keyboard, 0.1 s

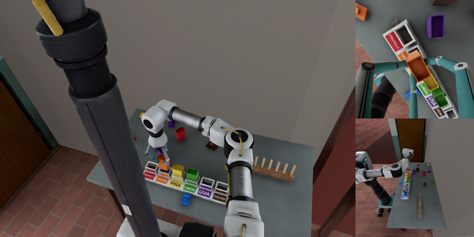R -160 1003 735, 0 100 0, 99 0 15, 31, tips 0 -20 198, 25 14 200, -16 6 198. Base. Camera 1131, -6 70 71, 100 8 0

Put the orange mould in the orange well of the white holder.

> f1 x15
